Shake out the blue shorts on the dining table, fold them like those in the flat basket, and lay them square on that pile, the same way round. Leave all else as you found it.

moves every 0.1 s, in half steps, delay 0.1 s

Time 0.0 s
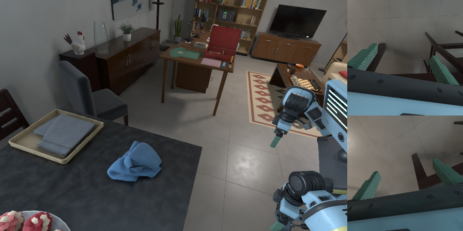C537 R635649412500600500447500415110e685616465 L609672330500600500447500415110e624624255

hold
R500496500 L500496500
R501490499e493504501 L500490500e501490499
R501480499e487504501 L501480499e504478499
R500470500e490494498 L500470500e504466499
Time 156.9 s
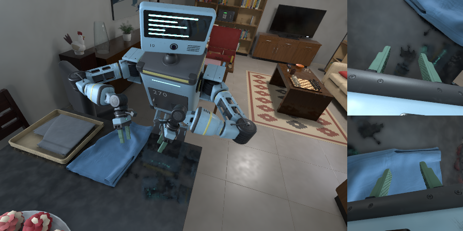C537 R448681424523583450475455414060e370634490 L493676412462591483494516599060e590635408

R509496480485496495500 L494504481473522512500
R510496482483496494500 L494504481473522512500
R509498483482496495500e498508507 L494504481471520513500
R510496482483494497500 L492504483471520513500
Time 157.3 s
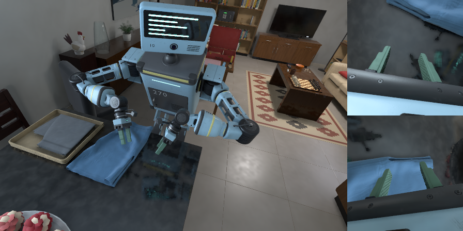C537 R450680419528576441476446420060e370637492 L492677407450582472507536593060e595638411

R510494482483494497500 L495504483473522512500e528504515
R510496482483496497500 L493502484473522512500
R509498480482496495500 L493502484473520512500
R509496480482494495500 L493504484473520512500
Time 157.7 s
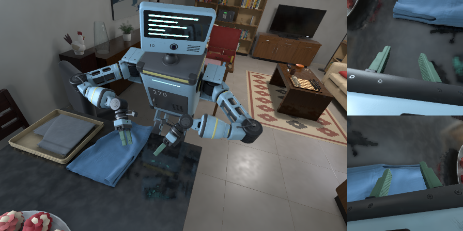C537 R453679416532567432477436426060e370639493 L490678404437570465517556581060e601640414

R508496485485494495500 L493504484474520510500
R506496492 L496502490484512507500
R503500497497500500500 L500500497494504503500
hold
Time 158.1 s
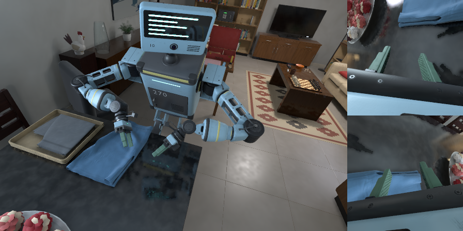C537 R454679412536558427478429433060e371642494 L489678401428558463522570568060e605642417

hold
hold
B495498500
B487494501
L498498504 B477489501
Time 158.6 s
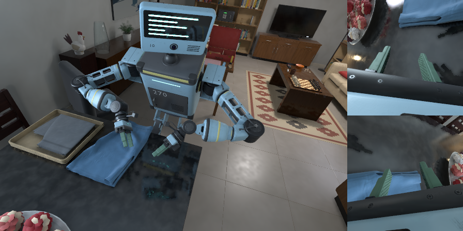C537 R454679413536558427478429433060e371642495 L489679401427558463522571567060e606642418

B468484501
B460480502
B453477503
B448475503
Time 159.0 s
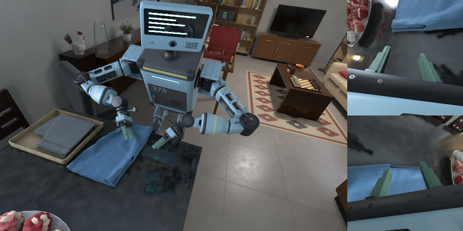C537 R453679427536558427478429433060e369642509 L487678416428558463522571567060e604642433

R500498503 B444473502
B442472502
B441472503
B441471503
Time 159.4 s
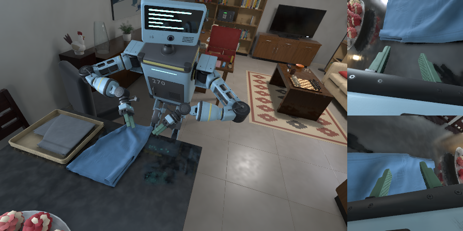C537 R450679454537558427479429433060e366642534 L485678443428558462521571567060e601642460

B443472503
B446474503
B451476502
B457479502
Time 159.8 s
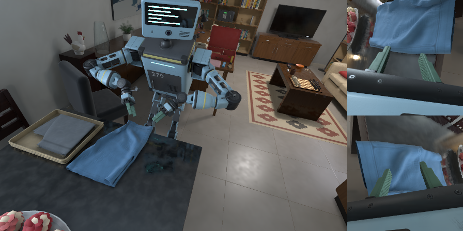C537 R447679481538558428479429433060e362642561 L482678471428558461521571567060e598642489

B464483502
B472487502
B482491501
B491496500
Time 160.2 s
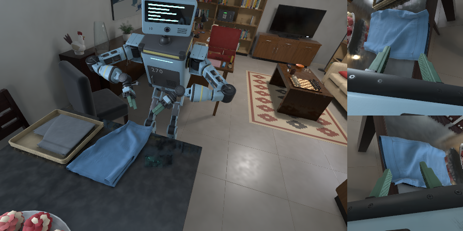C537 R446678500538558428480429433060e360642578 L480678489429558461520571568060e596642508

hold
hold
hold
hold
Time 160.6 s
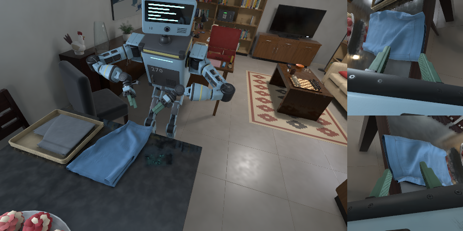C537 R445679501538558428480429432060e359642581 L480678491429558461520571568060e596642510

R499502501499500501504 L500502503499500501504
R498516504491500503500 L503516503491500503500
R500530508483502505500e509562533 L506530503483502505500e511542523
R507526510481500504500e523598547 L500528508483504505500e510568537
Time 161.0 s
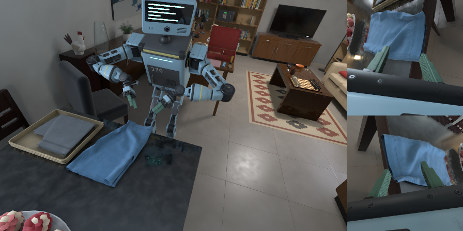C537 R445680502537556426481427434064e359644582 L480680491428556459520573566064e597644511

R508516506487500501500e536612556 L498520510487504504500e507586551
R496516504491502503500e545608565 L506516503491500503500e507588562
R496518504491502503500e554600567 L506516500491500503500e502584567
R498516504491502503500e566596564 L503516503491500503500e495580568
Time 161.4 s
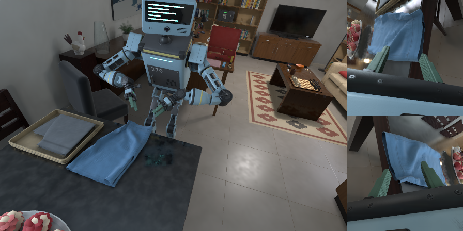C537 R446685503536549421482420443064e366666594 L480684493425549456518580558064e598661522

R494518505491504503500e576592569 L506518503491500503500e491578575
R493524510489504502500e601596584 L507524504489500502500e484586594
R494528511486502505500e619588591 L505530506484502504500e478584608
R493536510484502507500e615566584 L507534504481500506500e477572610
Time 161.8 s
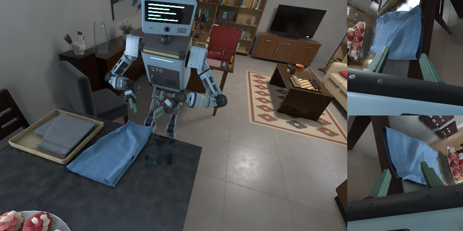C537 R445688504534543417483416449064e383687609 L481688493424544453517584551064e596678539

R493538498480502508500e586538565 L503536497480500508500e473556600
R495540491477502508500e559522546 L499540493479500506500e469544584
R495538489477502508500e540512534 L496540490476500506500e472532567
R496538490477502508500e529506525 L496538490476500506500e477522549
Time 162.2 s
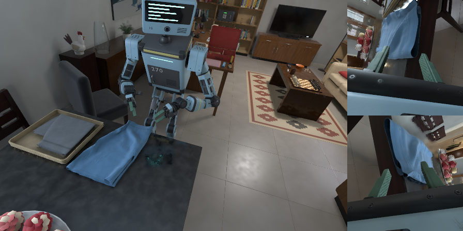C537 R444696504531532411487408462064e403697624 L482696493422533447513592538064e591691560

R496536490477500508500e522504518 L496536490477500508500e481514535
R497536491479500506500e517504512 L496534493480500508500
R497520494487500504500e510502505 L497520494487498504500
Re503500500
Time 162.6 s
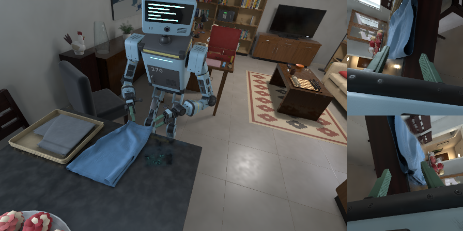C537 R443704502529518406492403479064e408698628 L481704491420518443507597521064e587694568

R500500500 L500500500500500500500
hold
R500500497 L497500500
R505502487 L489502494
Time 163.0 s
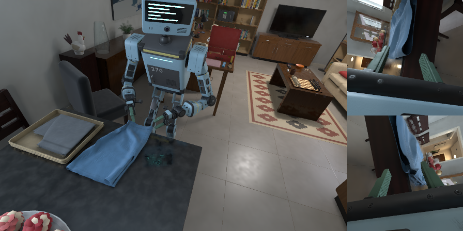C537 R443705502529517406493402480064e408698628 L481704490420517442507598519064e586695569

R506504478 L481504485e475510494
R508506473e516508476 L478506482e468512495
R508504473e521508475 L476506484e469512493
R508504473e519508477 L478506485501500501500e469510493
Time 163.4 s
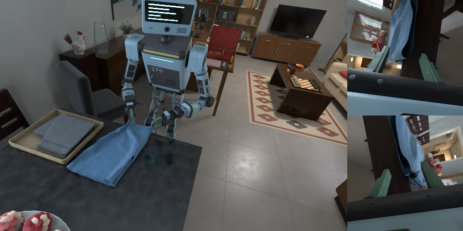C537 R444706498529517406493402480064e410699624 L477705488420517442507598519064e582696568

R506506475e516506476 L478504485e468510495
R506504475e513504476 L479504484e468508495
R508506473e515504475 L479506484e468508495
R508506473e515504475 L478506482e468508495
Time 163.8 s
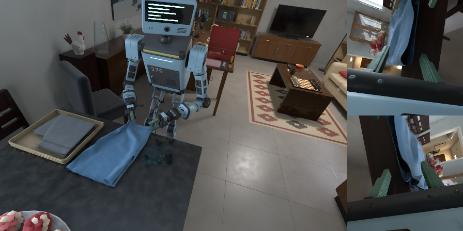C537 R445707492529517406493402480064e414700619 L472706484420517442506598520064e575699566

R506504478e515504478 L481504485501502499500e469508496
R505502487 L488502493e482504498
L496500498500500500500e494500500
hold
